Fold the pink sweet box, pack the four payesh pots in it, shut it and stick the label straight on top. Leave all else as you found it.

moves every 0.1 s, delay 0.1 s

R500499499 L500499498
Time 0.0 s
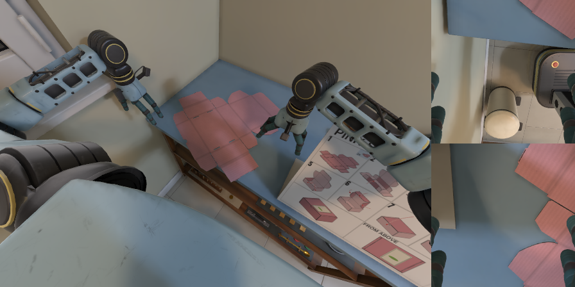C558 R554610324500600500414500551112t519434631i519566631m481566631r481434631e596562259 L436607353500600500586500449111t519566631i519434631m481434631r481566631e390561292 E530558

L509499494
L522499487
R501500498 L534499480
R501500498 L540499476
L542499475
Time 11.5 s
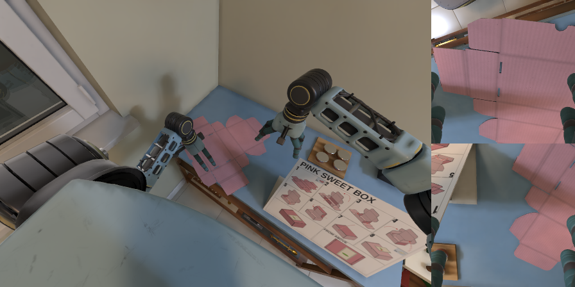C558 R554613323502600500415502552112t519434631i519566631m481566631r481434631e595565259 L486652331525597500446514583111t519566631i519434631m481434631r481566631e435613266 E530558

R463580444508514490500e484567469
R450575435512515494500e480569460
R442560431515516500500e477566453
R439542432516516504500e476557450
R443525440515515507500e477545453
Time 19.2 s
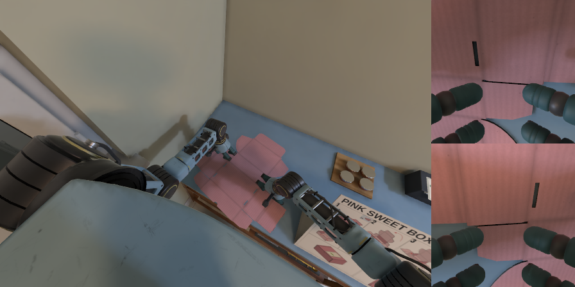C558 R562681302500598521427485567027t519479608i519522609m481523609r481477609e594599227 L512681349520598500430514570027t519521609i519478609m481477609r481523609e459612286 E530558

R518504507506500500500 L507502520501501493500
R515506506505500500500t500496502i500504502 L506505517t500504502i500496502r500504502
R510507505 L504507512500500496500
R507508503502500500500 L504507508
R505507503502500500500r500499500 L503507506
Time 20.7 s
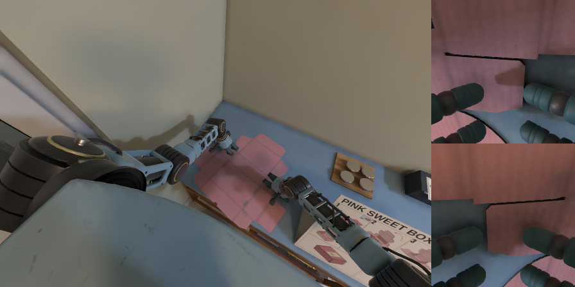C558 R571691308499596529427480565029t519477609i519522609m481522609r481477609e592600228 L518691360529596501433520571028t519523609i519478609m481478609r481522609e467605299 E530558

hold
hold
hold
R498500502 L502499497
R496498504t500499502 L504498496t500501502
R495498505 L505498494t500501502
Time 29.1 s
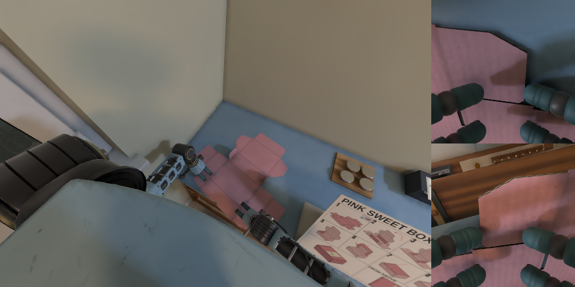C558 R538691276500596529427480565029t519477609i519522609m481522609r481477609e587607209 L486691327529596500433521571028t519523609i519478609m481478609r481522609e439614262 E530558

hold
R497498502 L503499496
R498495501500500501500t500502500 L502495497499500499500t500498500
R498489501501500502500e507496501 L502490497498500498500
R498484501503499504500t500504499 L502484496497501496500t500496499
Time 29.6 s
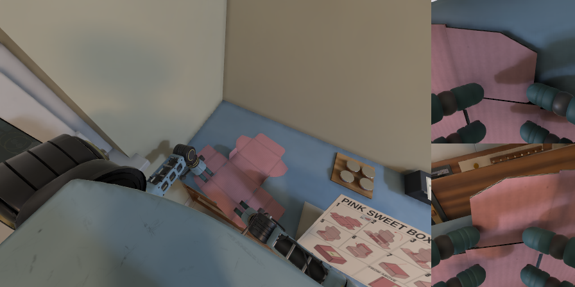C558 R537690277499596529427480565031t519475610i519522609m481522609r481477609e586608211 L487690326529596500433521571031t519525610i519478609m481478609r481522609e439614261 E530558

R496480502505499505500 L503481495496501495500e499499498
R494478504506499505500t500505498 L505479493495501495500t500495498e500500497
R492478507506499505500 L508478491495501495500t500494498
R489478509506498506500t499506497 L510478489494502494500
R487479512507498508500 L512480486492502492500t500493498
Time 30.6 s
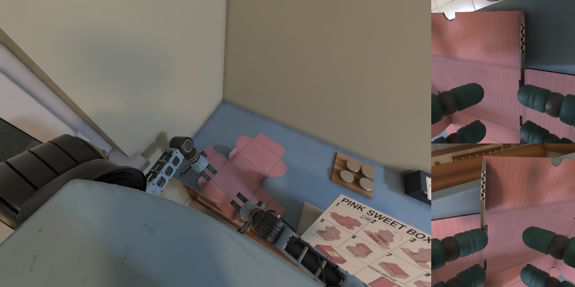C558 R529675285482588544429458556024t518482607i519522609m481522609r481477609e591605209 L494675319544588483442542570023t519518607i519478609m481478609r481522609e438614260 E530558

R491497506503500503500t501498502 L522502477t500503502e510500486
R497499501t500497502 L523508476t500504503e512500485
R500500499t500496502 L523514475t500505503e513499486
R502500498t500496502 L522521477t500506503
R502501498t500495502 L519525480t500507503
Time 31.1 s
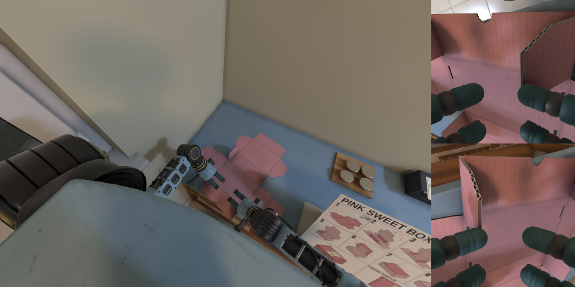C558 R526674287478586546430453554025t518481608i519522609m481522609r481477609e590605210 L503677310547586480444547568026t518520609i519478609m481478609r481522609e442614256 E530558

L514528485
Rt500495503 L510528489
L506522494
L503513497500500500500
R497502502t500495503 L499498500t500501501
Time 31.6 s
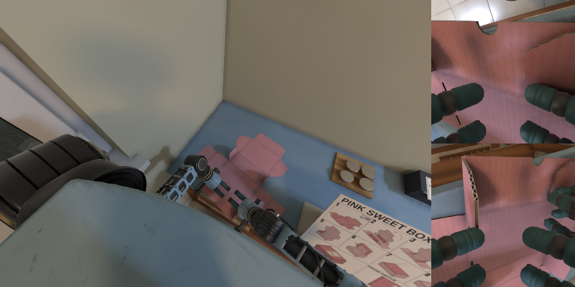C558 R527674287478586546430453554027t518479608i519522609m481522609r481477609e591605210 L508686305547586480444547568029t518524609i519478609m481478609r481522609e445614254 E530558

R494502506 L497486501
R488504511501500500500 L492475507e494499497
R483507516 L486469513e492500500
R479513520t500494504 L481471518t501500501e491500505
R478519522 L478476521e490500509
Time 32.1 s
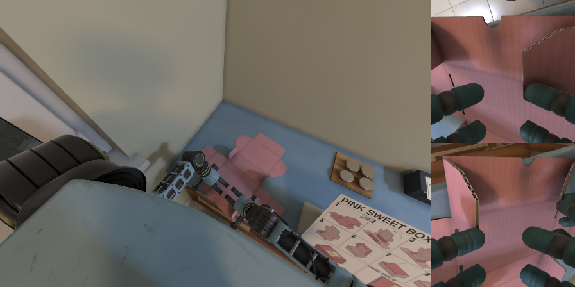C558 R522674291478586547430453554026t518479607i519522609m481522609r481477609e588607213 L506680308547586480444547568030t518524610i519478609m481478609r481522609e444614254 E530558

R479525520 L478483521t500499499e491500511
R482526517 L480489518t500498499
R487526511 L486494512
R491526507t500501500 L491497507
R495519503
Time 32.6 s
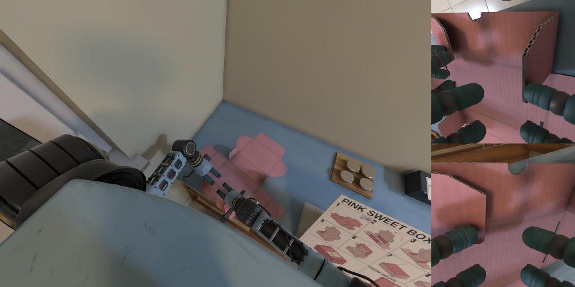C558 R515684297478586547430453554033t518473612i519522609m481522609r481477609e578610220 L498674314547586479444547568028t519523610i519478609m481478609r481522609e440614257 E530558

Rt501502499
R501496498t501500500
R503483495
R509473490 L500500499
R516468484 L501499498
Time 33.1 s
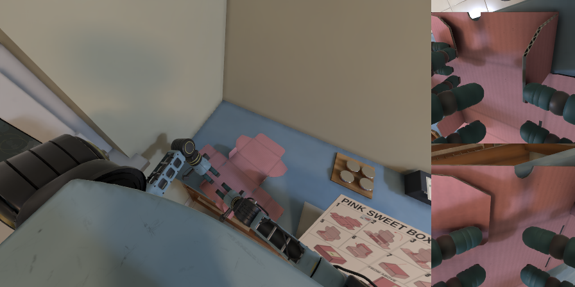C558 R515684297478586547430453554029t519477609i519522609m481522609r481477609e576611220 L498674315547586479444547568028t519522610i519478609m481478609r481522609e440614258 E530558

R521471479 L502499497
R523476477
R520484479t500501500 L501500497
R516490483 L501499498
R510488489499500499500e513493495 L500492498501500501500
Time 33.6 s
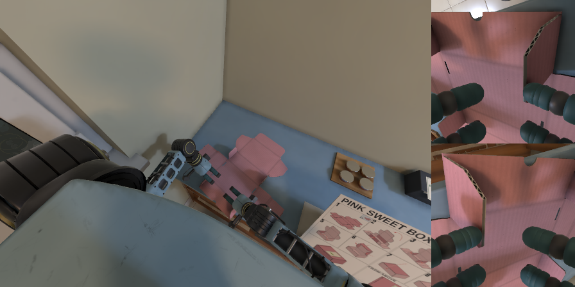C558 R523674290478585547430453554029t519477610i519522609m481522609r481477609e586608213 L498674315547586479444547568028t519522610i519478609m481478609r481522609e440614258 E530558

R506483494497501497500 L499484500503499503500
R504475496494502494500 L498475501506498506500
R504471495492502492500 L497471503508498507500
R503476496494502493500 L497477502506498506500
L497486501
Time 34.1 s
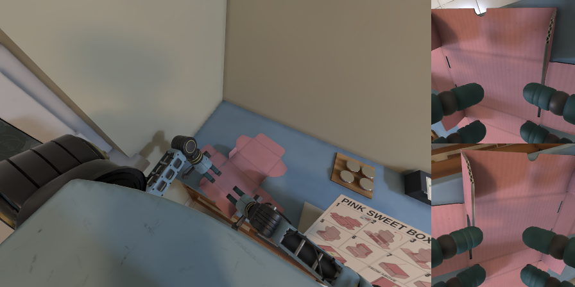C558 R526666287484589542429460558029t519477610i519522609m481522609r481477609e590605213 L497666316542590486440539570028t519522610i519478609m481478609r481522609e439613256 E530558

hold
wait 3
L500500499
hold
L500501498
hold
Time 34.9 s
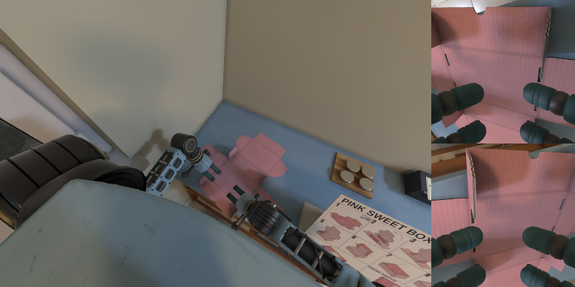C558 R526664287487591540428463559029t519477610i519522609m481522609r481477609e590605214 L497664316540591488439537570028t519522610i519478609m481478609r481522609e438613256 E530558

hold
hold
R521507487493501505500 L517502511503500512500t499504501i500496502m500496502r500504502e519506518
R543516477486501509500 L534505524507499524500t499516512i500483514m500483514r500517514e537509537
R562524472483502509500 L545511533509498531500t500520519i500480519m500480519r500519519e551508550
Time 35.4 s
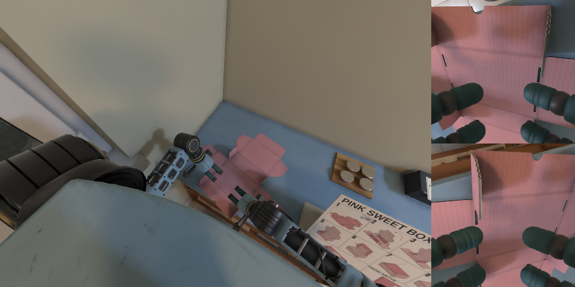C558 R530665285485592537429464561029t519477610i519522609m481522609r481477609e591605213 L500665317535593489437532571031t519524610i519476610m481476610r481524610e440613257 E530558

R570528475484502506500 L546518533510498531500e554503550
R572531479487501500500 L534527525508499524500i500491509m500491509r500509509
R568534483489501496500 L520534516506500515500
R554540486492500494500 L507540507504500507500
R539543490495500495500 L501541502
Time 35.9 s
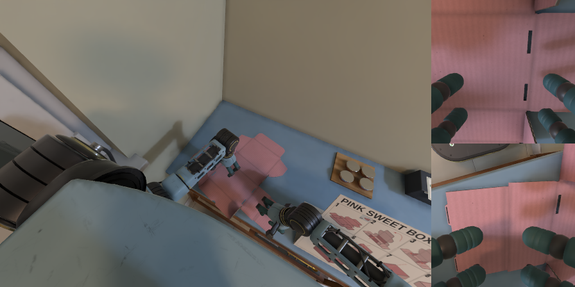C558 R556678275482597518432474568029t519477610i519522609m481522609r481477609e602595206 L512675328501600499430501571069t519543629i519457628m481457629r481543629e457615274 E530558

R522533494497500496500 L499531500
hold
hold
hold
hold
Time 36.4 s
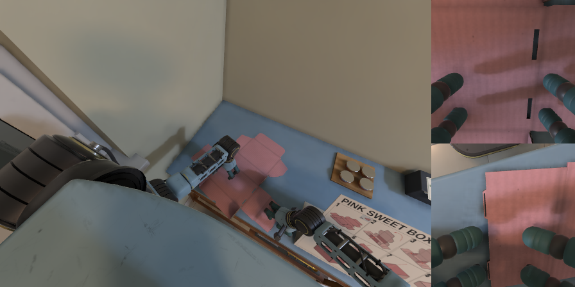C558 R564688273485598515431479569029t519477610i519522609m481522609r481477609e602596206 L513685329500600500430500571070t519543629i519457629m481457629r481543629e460614276 E530558

hold
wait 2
L499499500
R498499500
hold
hold
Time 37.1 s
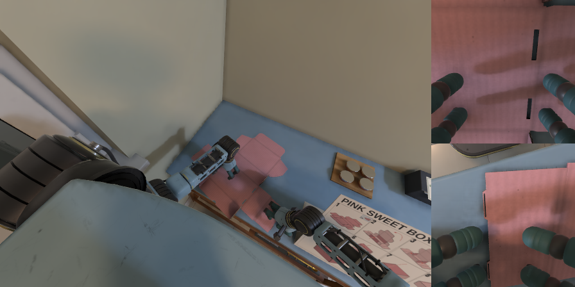C558 R564688273486598515431479569029t519477610i519522609m481522609r481477609e602596207 L513685329500600500430500571070t519543629i519457629m481457629r481543629e459614276 E530558

R499500500
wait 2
L498506499
L498512498
R499505500 L498515498
R499510500 L499513499
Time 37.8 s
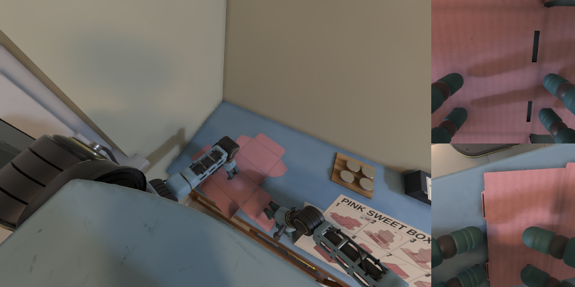C558 R564688274486598515431479569029t519477610i519522609m481522609r481477609e602596207 L513686329500600500430500571070t519543629i519457629m481457629r481543629e460614276 E530558

R497512501
R496510503
R495506506
R493503508
R493501508 Lt499499501
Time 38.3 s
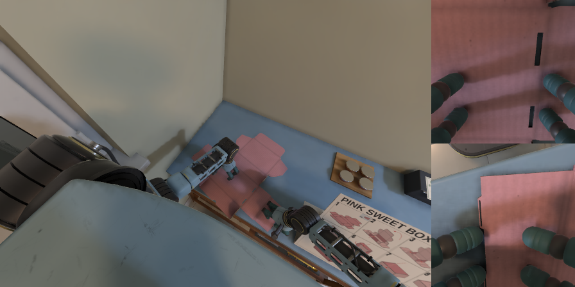C558 R563692275486598515431479569028t519477610i519522609m481522609r481477609e600598210 L513688330500600500430500571069t519543628i519457628m481458629r481544629e460614278 E530558

R493500507 Li500500501r500499501
R494498506501501501500t500502500 L499508500
R495494506502501502500 Lm500499501
R495490506503501503500t500504499 Li500498501r500498500
R495487506503500503500t500506498 Lm500498501
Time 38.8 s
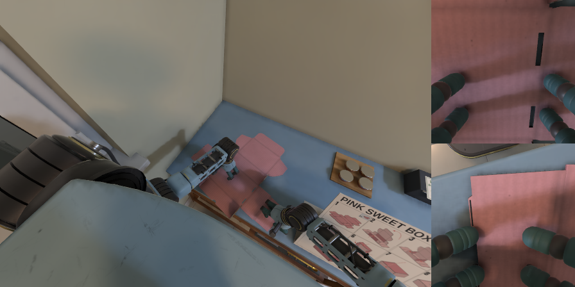C558 R562692277485598515431479569032t519474611i519522609m481522609r481476610e599598211 L513688330500600500430500571069t518544629i519458629m481458629r481544629e460614278 E530558

R494483507503500503500t500507497r500503499 Lr500497500
R492481509504500504500 Li500498501
R490479511506501506500t499508496 Lt500498500m500497501
R489478513508501507500t499509496 Lt500497500i500497501
R487479515508501508500t499510495 Lm500496501
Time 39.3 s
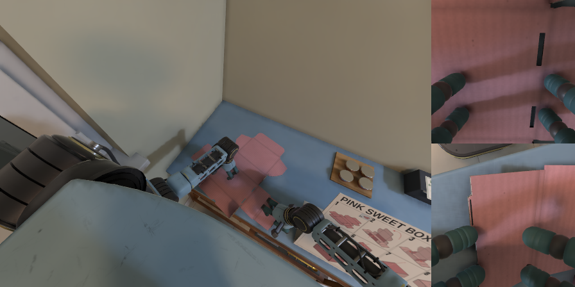C558 R561686278481597518431474568033t519473611i519522609m481522609r481477609e602596209 L513688330500600500430500571069t518544629i519459629m481459629r481543629e460614279 E530558

R487482515508501508500r500499500 Li500495501
R496486505t501500500r500499500
R506490495502500502500t501496501 Li500496501m500496500
R514502486500500500500t501495502 Lt501498501r500501500
R518517482
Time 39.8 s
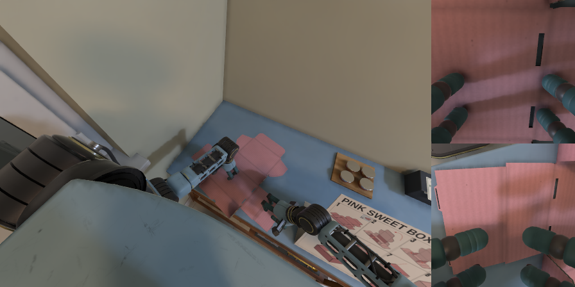C558 R558678280473592527435462566025t519481607i519522609m481522609r481477609e605594205 L513688330501600500430500571068t518542629i519458629m481457629r481541629e461614278 E530558

R516532484
R510540490 Lt501498501r500501501
R503532497 Lr500501500
R497519502 Li500495501m500498500r500501500
R494507506501500501500 Lt500498500
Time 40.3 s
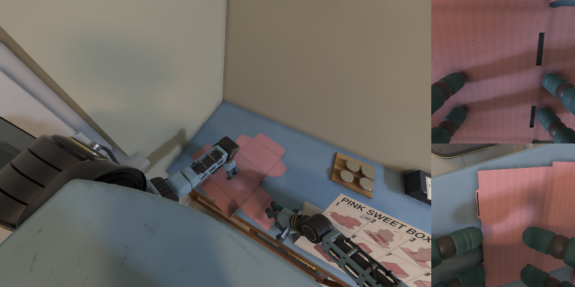C558 R563689275473592527435462566029t519477609i519522609m481522609r481477609e603595203 L513688330500600500430500572068t519543629i519458629m481456629r481542629e460614278 E530558

R493500508502500502500 Lr500501500
R494492507503500503500
R495484506503500503500 Lm500499500
R493477508503500502500 Lt500498500
R490474510503500502500t500503499r500504499 Lt500498500i500494500
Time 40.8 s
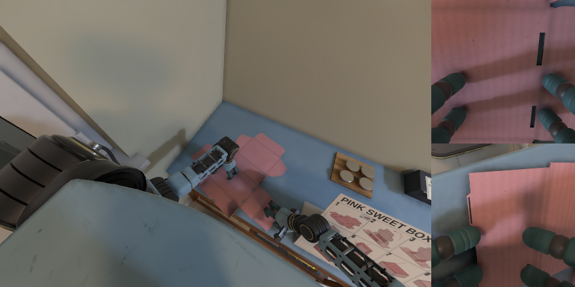C558 R561689277471591529436459565031t519475610i519522609m481522609r481475610e603595204 L513688330500600500430500572068t519543629i519459629m481456629r481543629e460614278 E530558

R487473514503500503500 Li500493500m500500501
R487474514504500504500
R488472513505500505500r500501500 Lm500501500
R489470512506500506500r500499500e508491499 Li500493500m500502500
R487469513505500506500t500499500r500499500
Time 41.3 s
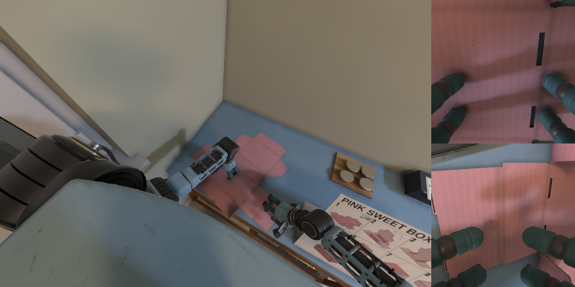C558 R557678282467588534438453563028t519478609i519522609m481522609r481478609e605593203 L513688330500600500430500572068t519543629i519458629m481455629r481542629e461614278 E530558

R484469516505500505500 Li500493501
R480471519504500505500 Lm500503501
R477473523504499504500 Li500492501
R473476527503499503500 Lm500504501
R471479530502500502500
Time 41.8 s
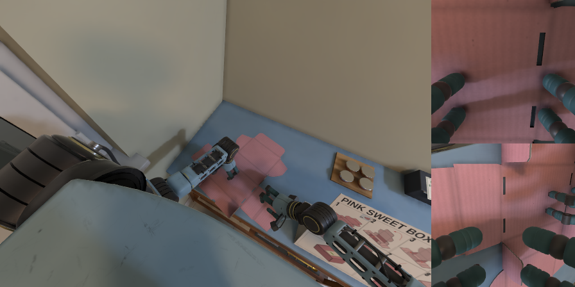C558 R550665288461583539442445559029t519477609i519522609m481522609r481477609e606592205 L513688330500600500430500572068t519543629i519458629m481455629r481543629e461614278 E530558

R468484533 Lm500504500
R466490535 Lm500505500
R464497536 Li500491501
R465503534 Lt500498501m500505500
R470507529499500498500 Lr500501501
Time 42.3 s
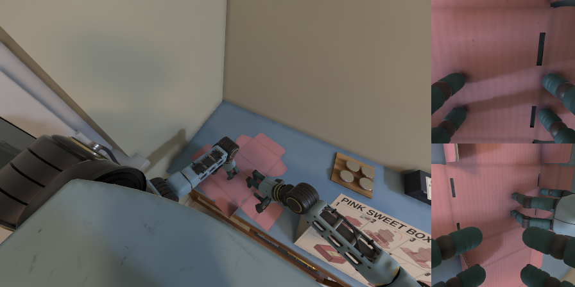C558 R537660302459582541443443558029t519477609i519522609m481522609r481477609e599598216 L513688330500600500430500572068t519543629i519458629m481456629r481543629e460614278 E530558

R477510522497500497500 Lm500504500
R483514517496500495500 Li500491500
R488515512495500495500 Lt500499500m500502500
R494500506 Lm500501500
R500480500498500498500
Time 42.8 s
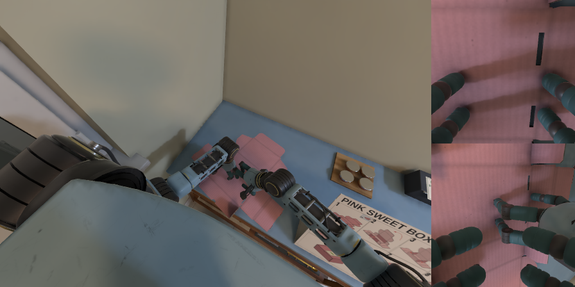C558 R528664311463585537440447560029t519477609i519522609m481522609r481477609e590602228 L513688330500600500430500572068t519542629i519458629m481459629r481542629e461614278 E530558

R509462491 L500509498500499500500i500491500m500500501r500502500
R516455485
R514466487 Lt499500500i500491500
R509481492 Lm500499500r500502500
Lt500499500i500496500m500498500
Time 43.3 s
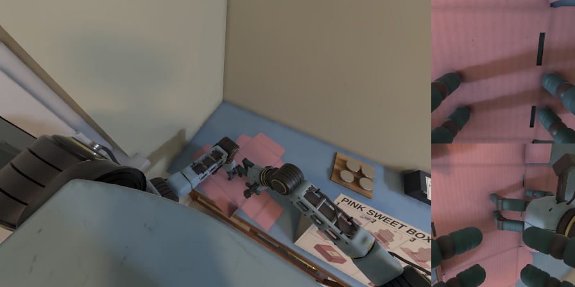C558 R531652308465586536439449561029t519477609i519522609m481522609r481477609e595599226 L513688330500600500430500572073t519543629i519453629m481460629r481543629e461614278 E530558

R501498500 Li500498500m500497500
L499508499i500499500m500496500
Lt500499501i500501501m500496501
Li500503501m500496501
Lt500499501i500504501m500495501
R501501501 Li500505500
Li500506500m500494501
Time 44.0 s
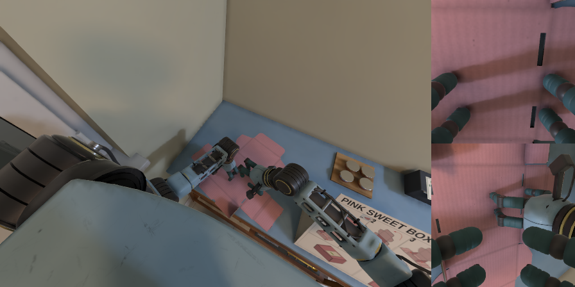C558 R532650307464586536439450561029t519477609i519522609m481522609r481477609e596599226 L513688330500600500430500571075t518543629i519451629m481460629r481543629e461614278 E530558

Li500507500m500493501
Li500507500
Li500507500m500492501
Lm500491501
Lt500498500i500506500r500500501
R507506494498500498500 Lm500491501r500499500
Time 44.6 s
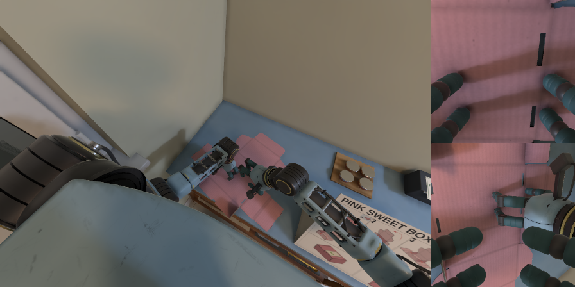C558 R532650307464586536439450561029t519477609i519522609m481522609r481477609e596599226 L513688330500600500430500571070t518543629i519457629m481460629r481544629e461614278 E530558

R519516481496500496500 Lm500490501
R531525468494500494500 Li500503501
R538531461492500492500 Lm500490501
R541533458492501492500 Li500502501
R541535458491501491500 Lm500490500
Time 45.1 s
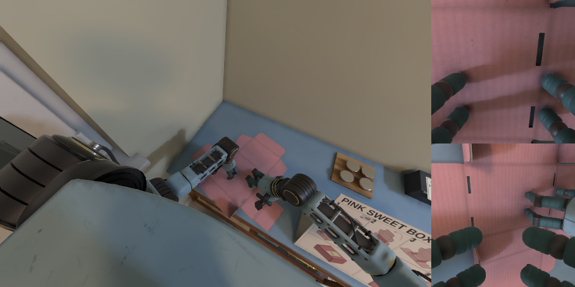C558 R542658297471591530436458564029t519477609i519522609m481522609r481477609e600597219 L513688330501600500430500571067t518542629i519459629m481459629r481543629e461614278 E530558

R540537459491500491500 Lt501500501i500501500r500499500
R538540462491500491500 Lm500489500
R535543465492500492500 Li500500501
R531546469493500493500 Li500499501m500495500
R524547475494500494500 Li500498501
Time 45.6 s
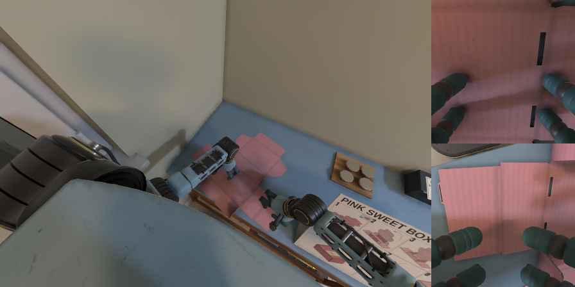C558 R558675281481596519432473569029t519477609i519522609m481522609r481477609e604595209 L513688330500600500430500571067t519543629i519460629m481453629r481543629e460614278 E530558

R515546484e493507502 Lm500497500
R507540492 Li500497501m500498500
R502530498499500499500 Lm500499500
R500519500 Lt500499500i500496501m500501500
R499510500 Lr500501500
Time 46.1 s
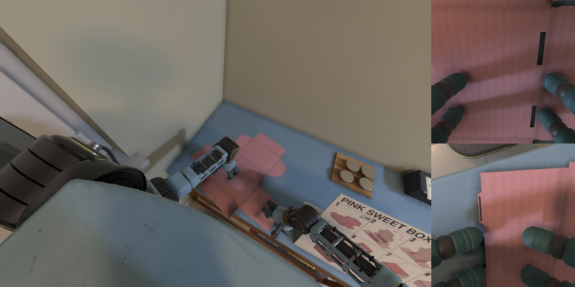C558 R563691275485598515431479570029t519477609i519522609m481522609r481477609e601597209 L513688330500600500430500571067t519543629i519460629m481452629r481543629e461614278 E530558

Li500495501m500503500
Li500494501
Rt500500501 Lm500504500
R499501501 Lt500498501i500493501m500505500
Rr500499501 Lm500505500
R497501503t500499502 Li500492501m500505500
R496501504
R494501506r500499501 Lt499498500i500491500m500504500r500499500
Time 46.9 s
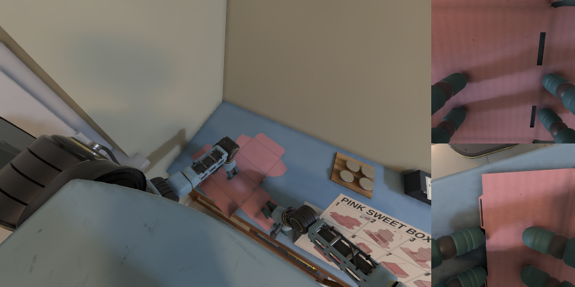C558 R563693275486598514431480570028t519478608i519522609m481522609r481478608e600598210 L513688330500600500430500571067t519543629i519460629m481455629r481543629e461614278 E530558

R494501507r500499502
R493501507t499499502 Li500490500
R494501506
R494499506501500501500 Li500490500
R495496505502500502500 Li500489500m500503500
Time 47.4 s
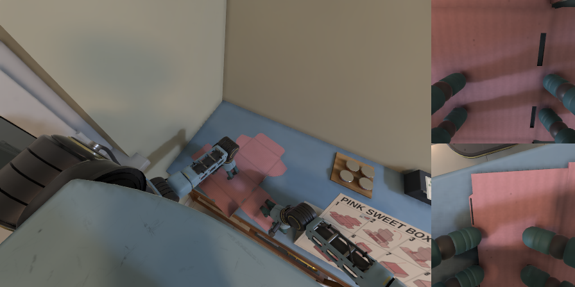C558 R562692277486598514431480570030t519476609i519522609m481522609r481476609e599599212 L513688330500600500430500571068t518543629i519459629m481457629r481543629e461614279 E530558

R495492505503500503500r500502500 Lt500498500
R495488505503500503500t500503499r500503499
R494483506503500503500t500504498r500505498 Li500493501
R493481507504500504500t500505498 Lt500497501m500503501
R493486507t500506497r500507497 Li500494501
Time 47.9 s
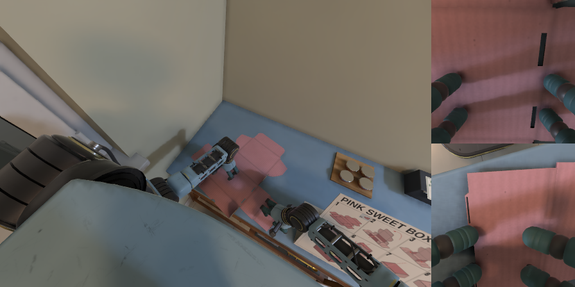C558 R561689277483597517432476569032t518473611i519522609m481522609r481473611e601597210 L513688330500600500430500571072t518544629i519455629m481457628r481544629e460614278 E530558

Rt500507497
Rt500507497r500508497
Rt500507497r500508497 Lt500496500i500494500
Rt500507497r500508497 Li500495500
Rt500507497
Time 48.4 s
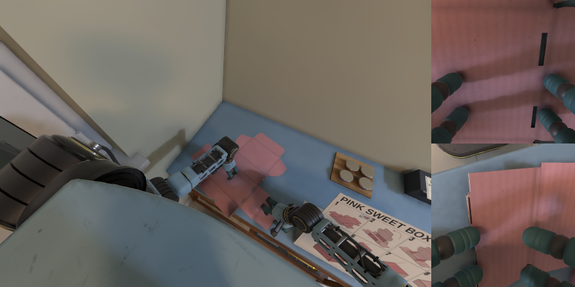C558 R560685278481596519432473569031t518475610i519522609m481522609r481475610e602596209 L513688330500600500430500571072t518544629i519456629m481458629r481543629e460614279 E530558

Rr500508497 Lt501495500m500501500
Rt500507498 Lm500501500
R494499506 Li500496501m500501501
R492493508503501503500r500507498 Lm500500501
R489485510506501506500r500507498
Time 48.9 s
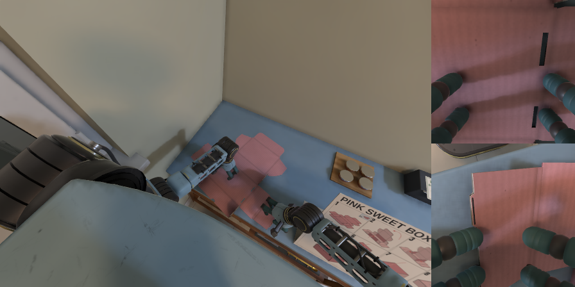C558 R560685278481596519432473569028t518478609i519522609m481522609r481477609e602596209 L513688330500600500430500571070t519543629i519456629m481459629r481543629e460614279 E530558

R486482513507500507500 Lt500497501m500498501
R484481515507500508500 Lt499497501
R490486509505500505500t501503500 Li500496501m500497501
R498492501t501501501r500503501 Li500496500
R508505490t500499501r500501501 Li500497500m500497500
